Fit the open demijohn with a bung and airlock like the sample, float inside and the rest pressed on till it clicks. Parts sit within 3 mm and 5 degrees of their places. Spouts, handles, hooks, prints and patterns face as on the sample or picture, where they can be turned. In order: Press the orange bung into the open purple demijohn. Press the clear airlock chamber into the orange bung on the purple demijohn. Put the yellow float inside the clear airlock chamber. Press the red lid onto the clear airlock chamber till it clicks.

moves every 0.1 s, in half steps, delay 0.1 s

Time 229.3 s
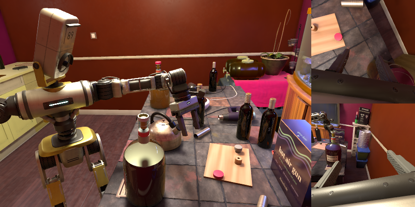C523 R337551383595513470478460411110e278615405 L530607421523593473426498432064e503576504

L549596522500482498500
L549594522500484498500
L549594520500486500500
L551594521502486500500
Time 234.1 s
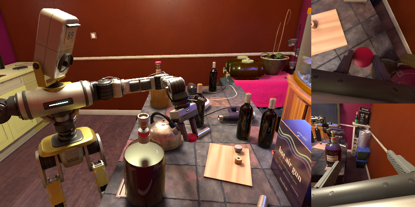C523 R337551383595513470478460411110e278615405 L525606425523593472422500437046e502575509

L439408500500520502500e502478484
L437410498500522500500
L431412499500522500500
L425418496500522502500
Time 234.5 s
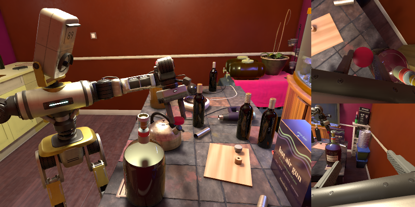C523 R337551383595513470478460411110e278615405 L513588425519593469414500448046e503571506

L416430489500526502500
L409442484502528500500
L408464476502526500500
L413486469500522500500
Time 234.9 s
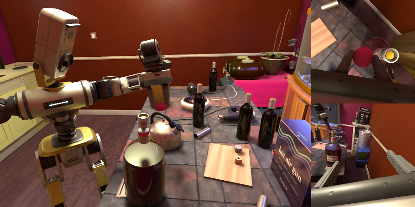C523 R337551383595513470478460411110e278615405 L495573423513593466406500465046e503565497

L434502473500518502500
L457508480500512502500
L480506489
hold
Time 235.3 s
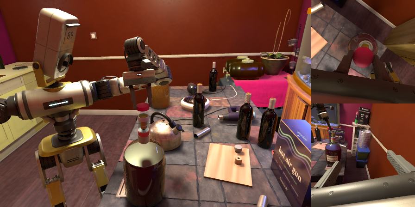C523 R337551383595513470478460411110e278615405 L480572417508594466402500478046e503562489

L500500500
hold
L502500498
L505504489502500502500
L509508481503500506500
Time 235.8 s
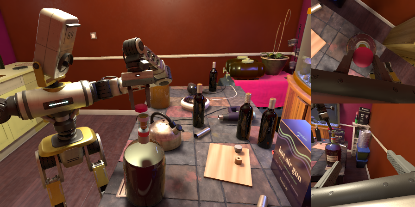C523 R337551383595513470478460411110e278615405 L480572416507594466402499478046e503562488

L509514479503500508500
L508518483503500506500
L503522490
L499524496
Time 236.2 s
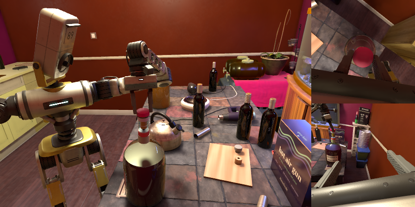C523 R337551383595513470478460411110e278615405 L482575413503595468403496478046e503563486

L500522500502500500500e501502510
L502522500504500501500
L502520502506500501500
L502524502508500501500
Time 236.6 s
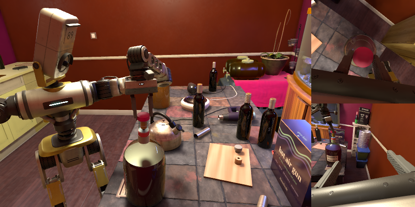C523 R336551384595513470477460411110e278615405 L482579412503595468403496478046e503564487

L504526499
hold
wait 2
L502516500504502501500
L500510500502500500500
